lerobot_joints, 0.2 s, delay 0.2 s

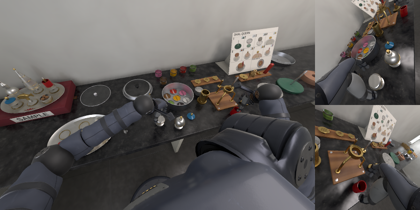R joints -39 28 66 118 31 -82 33, 185 -656 88, 0 1 -100, 37 -93 -1, 62, tips 15 8 124, 24 86 125, 6 85 125, -10 40 66, -22 39 60. L joints 59 -7 -83 90 40 -67 32, 387 -245 83, 0 0 -100, -45 89 0, 73, tips 15 -3 124, 24 -91 126, 7 -90 126, -10 -40 66, -21 -39 60. Torso joints 801. Base. Head -34 52. Camera 112 -42 605, 51 -35 -79, -56 -83 0
{"right_j1.pos": -39.4, "right_j2.pos": 27.7, "right_j3.pos": 66.0, "right_j4.pos": 117.7, "right_j5.pos": 31.2, "right_j6.pos": -81.6, "right_j7.pos": 32.9, "right_grip.pos": 65, "right_thumb_x.pos": 14.8, "right_thumb_y.pos": 8.2, "right_thumb_z.pos": 124.4, "right_index_x.pos": 24.1, "right_index_y.pos": 85.5, "right_index_z.pos": 125.5, "right_middle_x.pos": 6.3, "right_middle_y.pos": 85.0, "right_middle_z.pos": 125.3, "right_ring_x.pos": -9.8, "right_ring_y.pos": 39.9, "right_ring_z.pos": 65.8, "right_little_x.pos": -21.6, "right_little_y.pos": 38.6, "right_little_z.pos": 59.8, "left_j1.pos": 58.7, "left_j2.pos": -7.4, "left_j3.pos": -82.9, "left_j4.pos": 89.9, "left_j5.pos": 39.6, "left_j6.pos": -67.5, "left_j7.pos": 31.7, "left_grip.pos": 76, "left_thumb_x.pos": 15.1, "left_thumb_y.pos": -2.9, "left_thumb_z.pos": 124.3, "left_index_x.pos": 24.0, "left_index_y.pos": -90.7, "left_index_z.pos": 125.6, "left_middle_x.pos": 6.6, "left_middle_y.pos": -90.4, "left_middle_z.pos": 125.8, "left_ring_x.pos": -9.8, "left_ring_y.pos": -39.9, "left_ring_z.pos": 66.0, "left_little_x.pos": -20.9, "left_little_y.pos": -39.5, "left_little_z.pos": 59.6, "t1.pos": 801.0, "forward.pos": 0.0, "left.pos": 0.0, "turn_left.pos": 0.0, "pan.pos": -34.1, "tilt.pos": 51.9}

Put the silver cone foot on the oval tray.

{"right_j1.pos": -39.5, "right_j2.pos": 27.1, "right_j3.pos": 65.9, "right_j4.pos": 117.1, "right_j5.pos": 30.9, "right_j6.pos": -80.4, "right_j7.pos": 32.3, "right_grip.pos": 65, "right_thumb_x.pos": 14.7, "right_thumb_y.pos": 8.3, "right_thumb_z.pos": 124.4, "right_index_x.pos": 24.0, "right_index_y.pos": 85.1, "right_index_z.pos": 125.5, "right_middle_x.pos": 6.3, "right_middle_y.pos": 84.5, "right_middle_z.pos": 125.4, "right_ring_x.pos": -9.8, "right_ring_y.pos": 39.9, "right_ring_z.pos": 65.8, "right_little_x.pos": -21.3, "right_little_y.pos": 38.5, "right_little_z.pos": 59.2, "left_j1.pos": 58.7, "left_j2.pos": -7.3, "left_j3.pos": -82.9, "left_j4.pos": 89.9, "left_j5.pos": 39.6, "left_j6.pos": -67.5, "left_j7.pos": 31.7, "left_grip.pos": 76, "left_thumb_x.pos": 15.3, "left_thumb_y.pos": -3.0, "left_thumb_z.pos": 124.3, "left_index_x.pos": 24.0, "left_index_y.pos": -90.0, "left_index_z.pos": 125.6, "left_middle_x.pos": 6.6, "left_middle_y.pos": -90.6, "left_middle_z.pos": 125.8, "left_ring_x.pos": -9.9, "left_ring_y.pos": -39.8, "left_ring_z.pos": 65.6, "left_little_x.pos": -21.4, "left_little_y.pos": -39.5, "left_little_z.pos": 58.9, "t1.pos": 801.0, "forward.pos": 0.0, "left.pos": 0.0, "turn_left.pos": 0.0, "pan.pos": -34.1, "tilt.pos": 51.9}
